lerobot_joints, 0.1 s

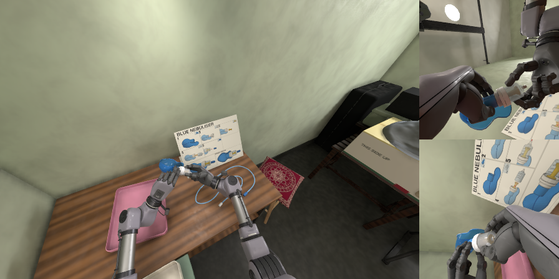R joints 26 -5 71 88 -53 33, 638 10 193, 1 93 37, 94 12 -32, 27, tips 14 26 124, 22 68 125, 5 68 125, -12 43 56, -28 40 51. L joints 18 3 81 126 -51 -147, 634 61 223, 90 -43 3, 27 50 -82, 21, tips 8 -28 124, 22 -63 126, 5 -64 125, -12 -43 56, -28 -40 51. Torso joints 469. Base. Head -13 44. Camera 240 -18 786, 70 -16 -70, -22 -98 0
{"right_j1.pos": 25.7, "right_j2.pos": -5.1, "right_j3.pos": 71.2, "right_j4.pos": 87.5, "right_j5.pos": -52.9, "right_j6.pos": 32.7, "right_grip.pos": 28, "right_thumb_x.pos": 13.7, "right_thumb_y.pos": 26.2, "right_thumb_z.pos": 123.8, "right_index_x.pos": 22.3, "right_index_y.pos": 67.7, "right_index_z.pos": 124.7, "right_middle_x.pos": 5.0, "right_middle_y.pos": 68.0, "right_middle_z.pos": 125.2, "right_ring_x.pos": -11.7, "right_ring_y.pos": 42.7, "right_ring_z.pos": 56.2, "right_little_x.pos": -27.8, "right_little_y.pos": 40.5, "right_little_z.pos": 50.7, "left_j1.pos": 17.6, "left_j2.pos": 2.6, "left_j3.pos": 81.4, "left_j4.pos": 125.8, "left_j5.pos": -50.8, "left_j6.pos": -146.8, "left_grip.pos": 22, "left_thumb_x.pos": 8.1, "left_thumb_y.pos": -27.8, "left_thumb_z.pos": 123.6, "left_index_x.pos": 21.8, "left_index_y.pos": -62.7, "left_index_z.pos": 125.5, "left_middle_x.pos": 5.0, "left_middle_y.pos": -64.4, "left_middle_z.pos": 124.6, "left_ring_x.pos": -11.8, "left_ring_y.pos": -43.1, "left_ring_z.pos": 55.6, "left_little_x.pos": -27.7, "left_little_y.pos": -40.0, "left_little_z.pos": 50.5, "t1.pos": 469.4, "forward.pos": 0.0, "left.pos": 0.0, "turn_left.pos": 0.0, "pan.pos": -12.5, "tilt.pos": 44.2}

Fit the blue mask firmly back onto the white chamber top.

{"right_j1.pos": 25.9, "right_j2.pos": -6.2, "right_j3.pos": 71.8, "right_j4.pos": 86.6, "right_j5.pos": -52.8, "right_j6.pos": 33.3, "right_grip.pos": 12, "right_thumb_x.pos": 20.6, "right_thumb_y.pos": 67.7, "right_thumb_z.pos": 104.0, "right_index_x.pos": 20.3, "right_index_y.pos": 45.7, "right_index_z.pos": 116.8, "right_middle_x.pos": 5.0, "right_middle_y.pos": 45.9, "right_middle_z.pos": 114.7, "right_ring_x.pos": -11.6, "right_ring_y.pos": 42.7, "right_ring_z.pos": 56.1, "right_little_x.pos": -27.6, "right_little_y.pos": 40.6, "right_little_z.pos": 50.6, "left_j1.pos": 17.7, "left_j2.pos": 2.1, "left_j3.pos": 80.7, "left_j4.pos": 125.1, "left_j5.pos": -51.1, "left_j6.pos": -146.9, "left_grip.pos": 6, "left_thumb_x.pos": 20.1, "left_thumb_y.pos": -70.8, "left_thumb_z.pos": 102.2, "left_index_x.pos": 19.9, "left_index_y.pos": -38.8, "left_index_z.pos": 115.5, "left_middle_x.pos": 5.0, "left_middle_y.pos": -45.6, "left_middle_z.pos": 115.5, "left_ring_x.pos": -11.7, "left_ring_y.pos": -43.0, "left_ring_z.pos": 55.4, "left_little_x.pos": -27.3, "left_little_y.pos": -39.2, "left_little_z.pos": 51.3, "t1.pos": 469.4, "forward.pos": 0.0, "left.pos": -0.2, "turn_left.pos": 0.0, "pan.pos": -12.4, "tilt.pos": 44.3}
